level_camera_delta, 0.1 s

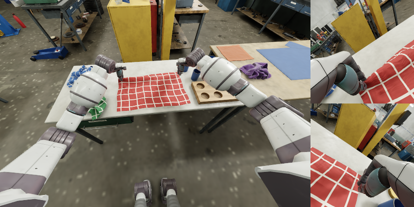R 205 580 691, 0 100 6, -10 -5 99, 0, tips 20 47 154, 30 61 154, 6 64 154. L -273 581 632, -1 100 5, 11 5 -99, 0, tips 20 -44 154, 28 -62 155, 5 -61 154. Base. Camera 1444, 0 84 55, 100 0 0

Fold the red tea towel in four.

R500496499500500500500t501505499i501503500m500500500 L500495498500500500501t505468488i500522490m501508496 B500500500
